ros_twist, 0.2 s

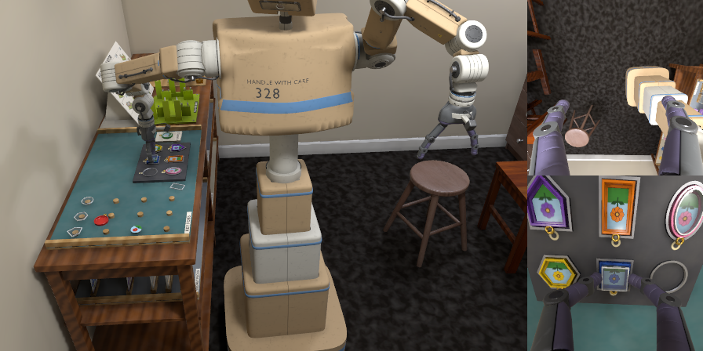R -264 -491 44, 0 0 -100, 100 -4 0, 35, tips 0 -26 146, 0 25 147. L 358 387 385, 0 0 -100, 0 -100 0, 126, tips 0 75 146, 0 -74 147. Base. Camera 1364 -205 1070, -81 8 -58, 11 99 -1

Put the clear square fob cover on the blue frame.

right_twist: {linear: {x: 0.000, y: 0.000, z: 0.000}, angular: {x: 0.00, y: 0.00, z: 0.00}}
right_gripper: {position: 0.035}
right_thumb: {thumb_x: 0.000, thumb_y: -0.009, thumb_z: -0.001}
right_index: {index_x: 0.000, index_y: 0.017, index_z: 0.003}
left_twist: {linear: {x: 0.000, y: 0.000, z: 0.000}, angular: {x: 0.00, y: 0.00, z: 0.00}}
left_gripper: {position: 0.126}
left_thumb: {thumb_x: 0.000, thumb_y: 0.000, thumb_z: 0.000}
left_index: {index_x: 0.000, index_y: 0.000, index_z: 0.000}
cmd_vel: {linear: {x: 0.000, y: 0.000}, angular: {z: 0.00}}
